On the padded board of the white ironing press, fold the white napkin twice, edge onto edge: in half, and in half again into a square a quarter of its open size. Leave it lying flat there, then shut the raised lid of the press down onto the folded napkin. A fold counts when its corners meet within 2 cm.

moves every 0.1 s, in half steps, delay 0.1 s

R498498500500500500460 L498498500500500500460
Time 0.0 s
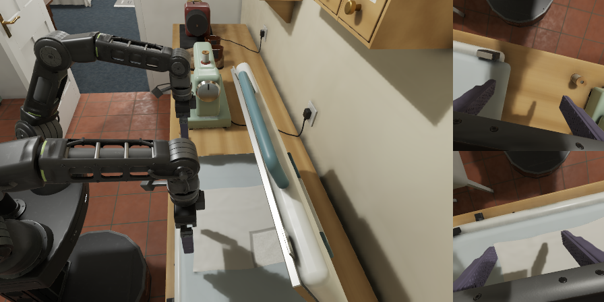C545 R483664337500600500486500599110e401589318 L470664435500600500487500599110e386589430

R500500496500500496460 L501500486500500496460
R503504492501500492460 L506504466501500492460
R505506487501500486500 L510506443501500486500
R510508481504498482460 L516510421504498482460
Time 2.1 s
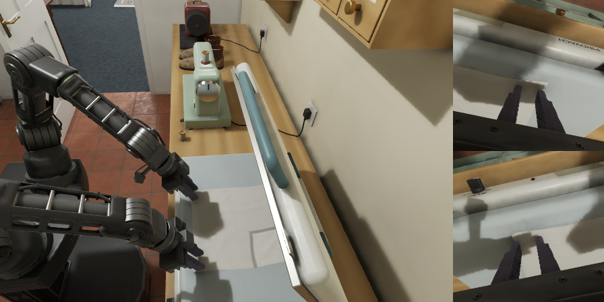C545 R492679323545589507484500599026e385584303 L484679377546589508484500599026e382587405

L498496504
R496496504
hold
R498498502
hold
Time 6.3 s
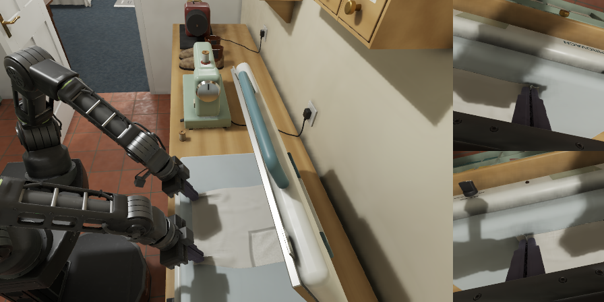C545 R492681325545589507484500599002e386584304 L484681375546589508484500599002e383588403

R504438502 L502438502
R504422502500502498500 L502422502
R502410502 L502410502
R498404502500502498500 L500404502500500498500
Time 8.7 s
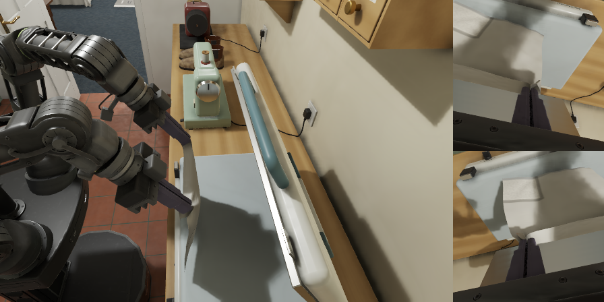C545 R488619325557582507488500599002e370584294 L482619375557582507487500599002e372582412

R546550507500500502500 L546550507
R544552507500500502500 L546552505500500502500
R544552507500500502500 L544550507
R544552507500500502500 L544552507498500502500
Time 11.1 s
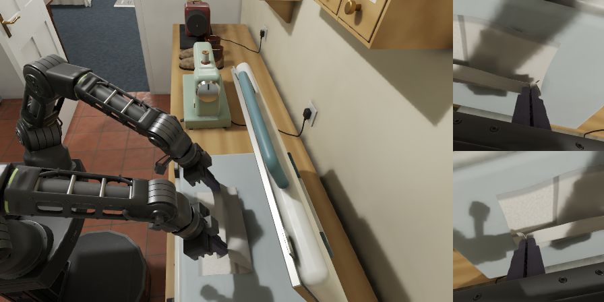C545 R506668325548587506488500599002e393586308 L500668374548587506487500599002e391593403

R450550497500500504500 L450550495500500504500
R456542495 L456544495500500504500
R466532496500502502500 L466532498
R476522499500500502500 L476522499
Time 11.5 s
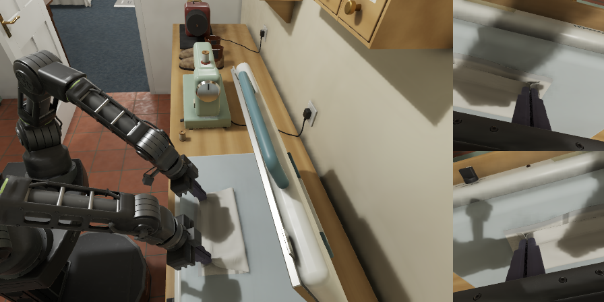C545 R496679323547588506488500599002e388585305 L490679373546589506487500599002e387590403

R486512502 L486512500
hold
hold
hold
R498502498500500500526 L498502502500500500526
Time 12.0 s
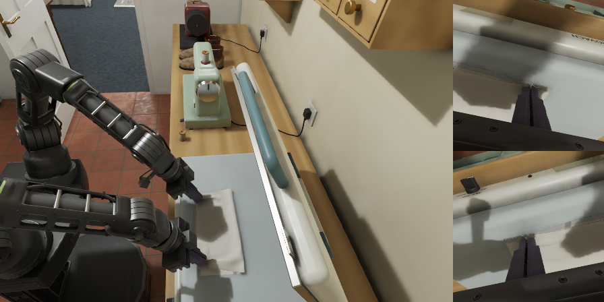C545 R494681323546589506488500599002e387585304 L488681373546589506487500599002e385589403

R498504496 L498504504
R499504494 L497504508
R499504492 L497504512
R501504490 L497504512
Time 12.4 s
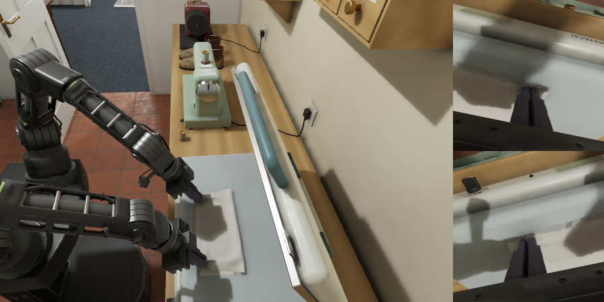C545 R494681322546588506488499599008e387585304 L488681373546588506487501599009e385589403

R499504490 L497504512
R499504492 L499504510
R499500494 L499500510
R501484494 L497486510e494496501
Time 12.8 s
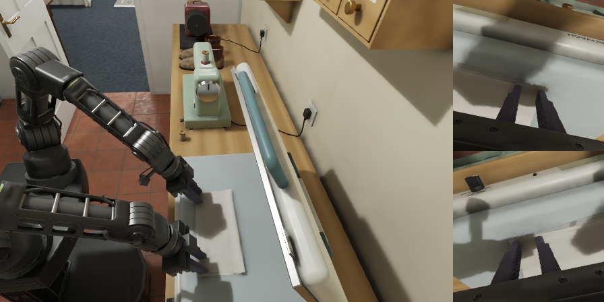C545 R494681321546588506488499599027e387585303 L488681375546589505487501599027e385589404

R505464492498500502500 L497466514500502500500e485490508
R515446490500496504500 L491446527500504496500e473482527
R528440483499492506500 L485442549501504492500
R539452476497488508500 L481452562501506490500
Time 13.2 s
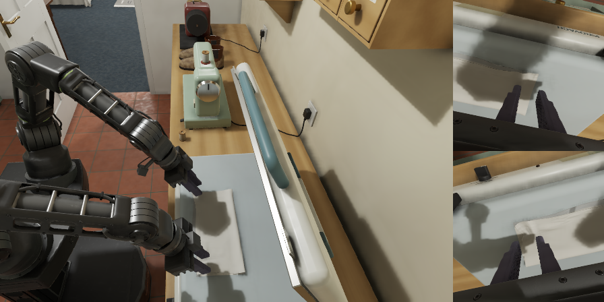C545 R497673318544589507486499599028e387585303 L487673380548588505489500599028e381587407

R543464474497488508500e546514521 L481466566501508490500
R535476478499490506500 L484478555501506492500
R524482484500494504500 L488486539501504494500
R511490491 L492492519
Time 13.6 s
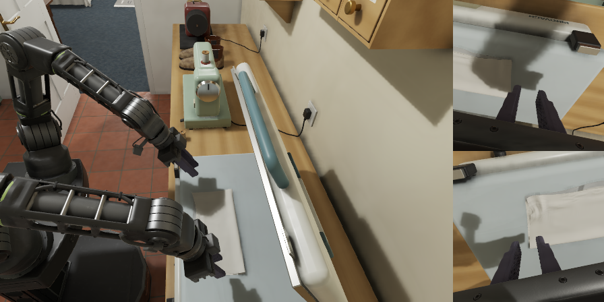C545 R505666313538592509478500598028e395587306 L483666392554584503494501600028e372582419

hold
R498500500
hold
hold
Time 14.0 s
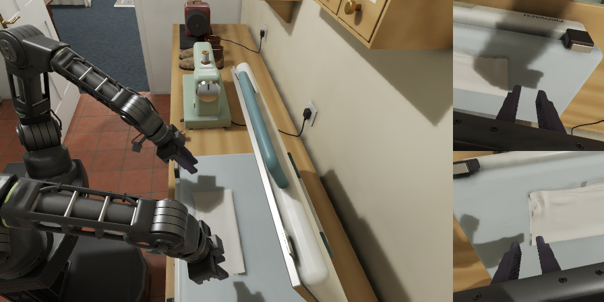C545 R507665313538592509477500597028e397588306 L483666393554584503494501600028e371582421

hold
L498498500
hold
R498498502500498500500
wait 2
R504500519500502500506 L498500478500498496506
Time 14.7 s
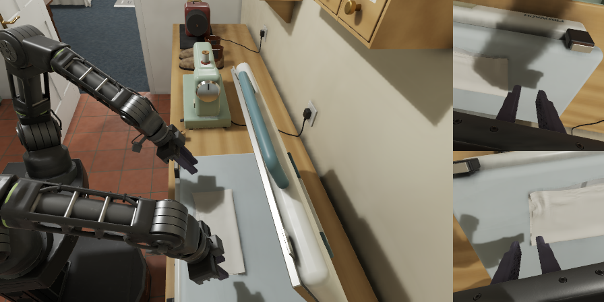C545 R507665313538592509477500597028e397588306 L483666393554584503494501600028e371582421

R512502537500502502500 L501502454501498492500
R520504556498500504500 L503504430501498488500
R524506573497500506500 L505506412502496484500
R526506581499502506500 L507506400502496482500
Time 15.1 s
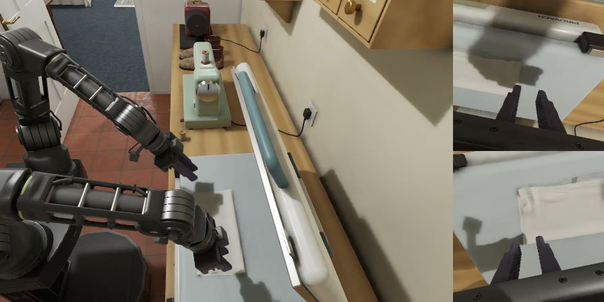C545 R510666320536593509477500597028e401590310 L484666384559581504493500600028e371582415

R527506583499502506500 L505506396502496482500
R529508584499502506500 L505506396502498482500
R528514581498502504500 L506510402500498484500
R522532573498500504500 L509528414500498486500
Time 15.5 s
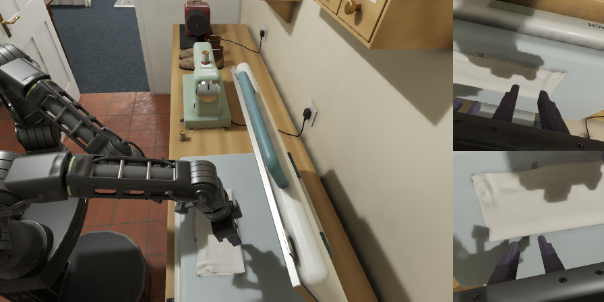C545 R516668338531595507479499598034e411596320 L485668361568573507490500600034e371586395

R514548556500500504500 L509546433501498488500
R507552531 L508546463501498492500
R501542512 L505536487
R495520506 L502520498
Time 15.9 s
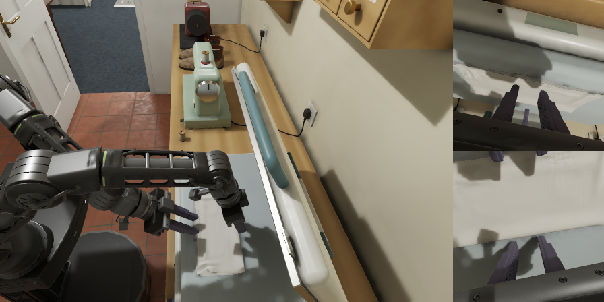C545 R520678350528596506479500598034e418603328 L488677347574567509488500599034e371594379

R496504502
R498498502
hold
hold
R498500500 L498500502
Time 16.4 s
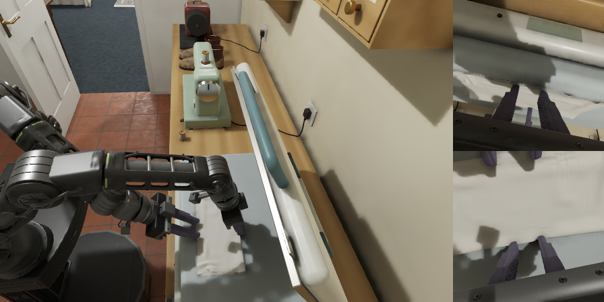C545 R520681350529596506479500598034e418603328 L488680346574566509488500599034e372595377

R496502500 L500504502
R496504502 L500506502
R496504502 L500506502
R496504502
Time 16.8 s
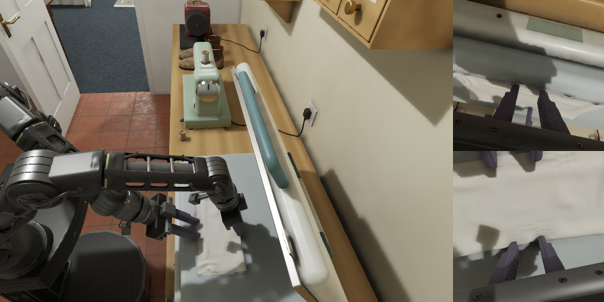C545 R519681350529595507479500598034e418603328 L489680346574566509488500599034e372595376

L500506502500500500500
R498506500
L498504504
R496508500
hold
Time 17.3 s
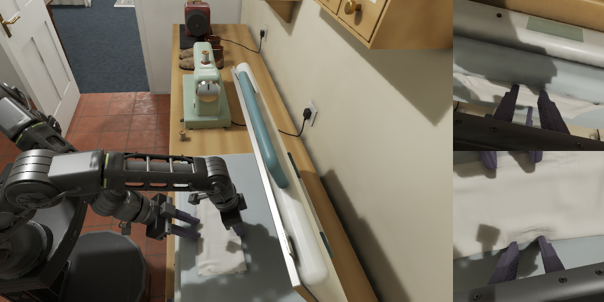C545 R519681350529595506479500598034e418603328 L489680346575566509488500599034e372596376

hold
R496508500500500502490 L498506502500500500490
R498506500500500502490 L498506502500500500490
R498506500500500500490 L498504502500500502490
L498504502500500502490
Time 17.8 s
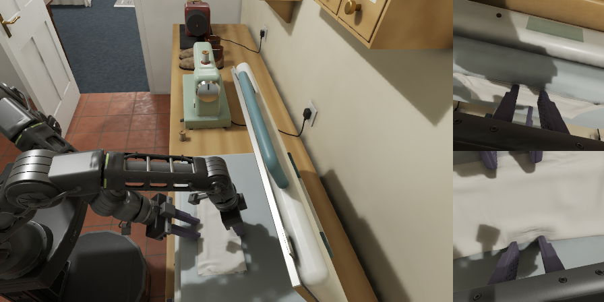C545 R519681350529595506479500598034e418603328 L489680346575566509489500599033e372596376

R496506502500500502490 L498504502500500502490
R496506502500500502490 L498504502500500500490
R496506502500500500490 L496504502500500500490
hold
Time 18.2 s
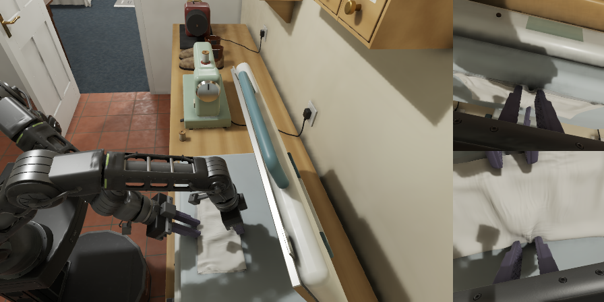C545 R519681350529595506479500598024e418603328 L489680346575566508489500599023e372596376

R496506502500500502490 L498504502500500502493
R498506500500500502493
R498506500500500500494 L498506502
R496508502
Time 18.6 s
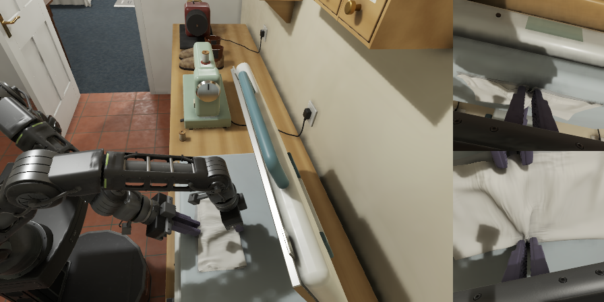C545 R519681350529595506479500598005e418603328 L489680346575566508489500599014e372596376

R496508502500500500495 L496504502
R498506502500500502500
L498504502500498500497
hold
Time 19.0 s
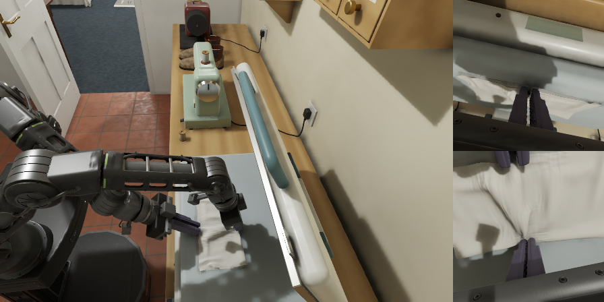C545 R519681350529595507479500598002e418602328 L489680346575566508489500599007e372596376

L496504502500500502500
hold
hold
L496504502500500500508
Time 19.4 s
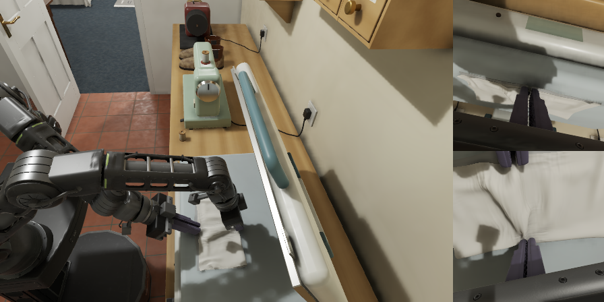C545 R519681350529595507479500598002e418603328 L489680346575566509488500599005e372596376

hold
hold
L496506502500500502500
hold
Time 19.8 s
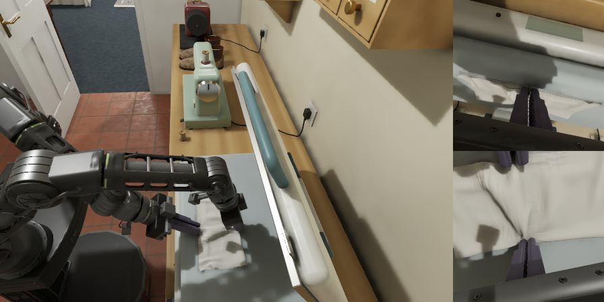C545 R519681350529595507479500598002e418603328 L489680346575565509488500599007e372596376

R498506500
L496504502
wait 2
R498486500 L496484502500504500500
R498464500498500498500 L496462500500510498500
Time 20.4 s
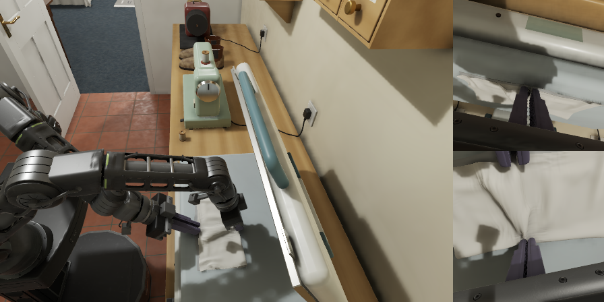C545 R519681350529596507479500598002e418603328 L489680346575566508489500599007e372596376

R498436504499500494500 L498436500499516494500
R494420503497500494500 L496420502499522488500
R493416505495498491500 L496416504498526486500
R495420508493498489500 L498422504498526484500
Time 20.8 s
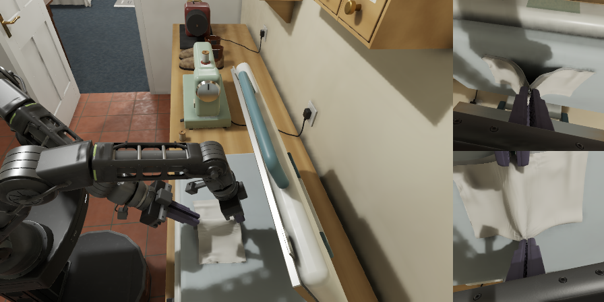C545 R519667350533594505479502598002e415600328 L488666346579561497503501600007e368590384

R497426510487500489500 L499428508497520488500
R497432510481500490500 L499432508497514492500
R497450510483498492500 L499448510496508496500
R497468506488498495500 L497466508496502498500
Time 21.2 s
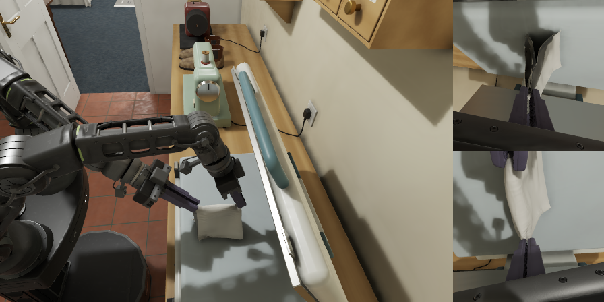C545 R519652352540592496478514597002e411596331 L489650347582554484517502599007e363584395

R498484502494500497500 L498484504
L498494500
hold
hold
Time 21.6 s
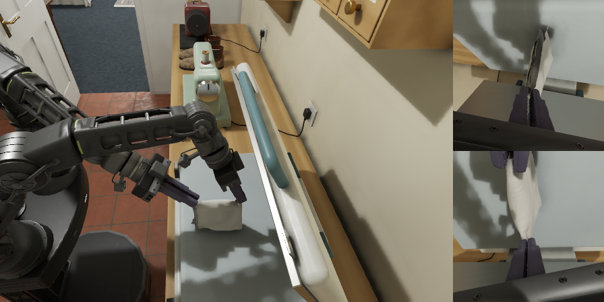C545 R519649352541591493478518596002e410596333 L489647348583554484517503598007e362583398

hold
hold
hold
R496500500
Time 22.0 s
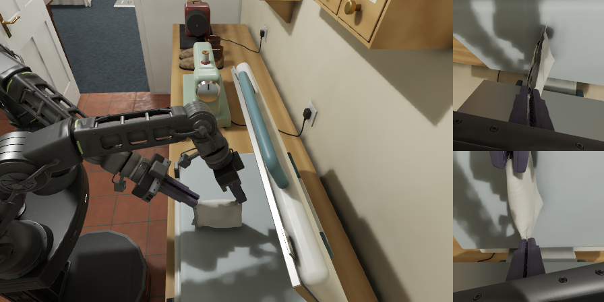C545 R519649352541591493478518596002e410596333 L489647348583554484517503598007e362583398

hold
hold
hold
R497510514494500497500 L497512514
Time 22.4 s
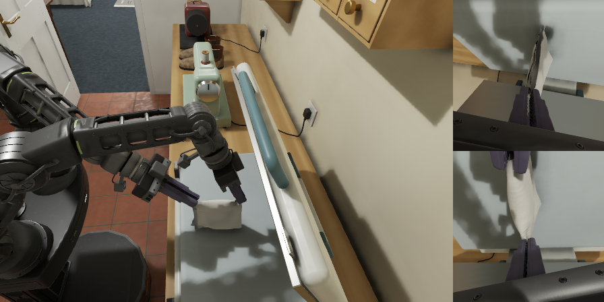C545 R518649352541591493478518596002e410596332 L489648348583554484517503598007e362583398

R495524530490498497500 L495524528496500500500
R493532548486498497500 L491532545494498499500
R490532559486498497500 L490532559494496499500
R489524569490498497500 L488524571494494501500
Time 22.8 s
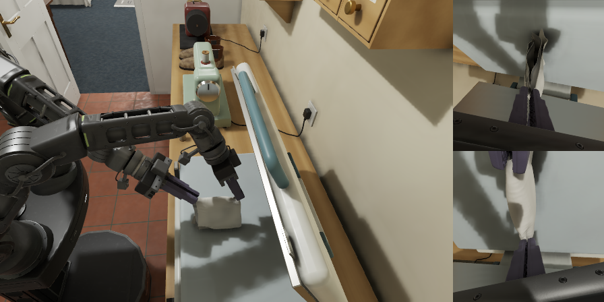C545 R518655360543589486478525594002e409597337 L488653355583553483516506598007e360583396

R488514575496496498500 L488514577494490501500
R488512579500496498500 L488514579494486503500
R488512577500494496500 L490514577494482503500
R490516573 L490516575493478505500
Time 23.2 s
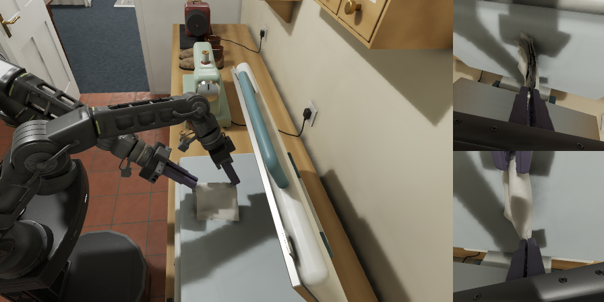C545 R515659376545588485476529593002e410600346 L485657372583554487508512599007e355583395

R490518571502496498500 L488522571493476505500
R489524565502494498500 L491526567493474507500
R490528559502494496500 L491530563493474507500
R490536557 L489538561493474507500
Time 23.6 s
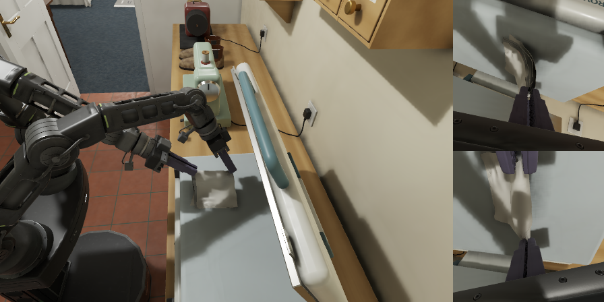C545 R514664391547587487473528592002e410605354 L484662388582557499489517598007e353583394

R492542555502498498500 L490542557495476508500
R493548550504498498500 L493546550495478508500
R494548542504496498500 L494550542497484506500
R495538530 L493540531498490504500
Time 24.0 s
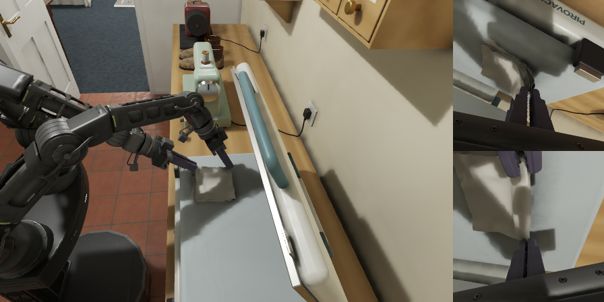C545 R512674403548587490471527592002e411610360 L482672400578562510471520594007e357585390

R496526520 L494526519498494502500
R495512510 L495512510
L498504502
hold
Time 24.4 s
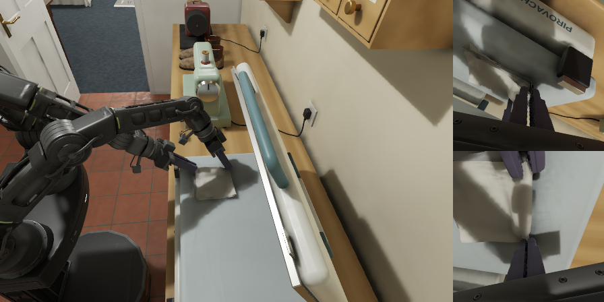C545 R512679407549587491471526592002e411613363 L482678404577563513468521592007e360587385

hold
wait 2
R500498498 L498498498
hold
R498498498 L498498498
